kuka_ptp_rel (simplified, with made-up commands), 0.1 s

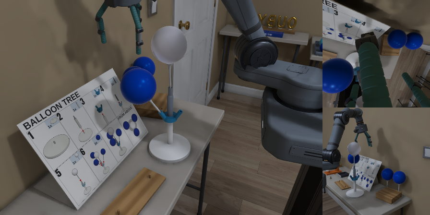R joints 20 -39 22 65 -50 109 -69, 597 0 1185, 12 -22 -97, 78 -58 23, 127. Torso joints 796. Base. Camera 247 729 1440, 26 -81 -53, -95 -30 -1

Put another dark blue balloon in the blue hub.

PTP_REL {A1 4.05, A2 -1.17, A3 -0.41, A4 3.20, A5 4.48, A6 -7.05, A7 4.38}
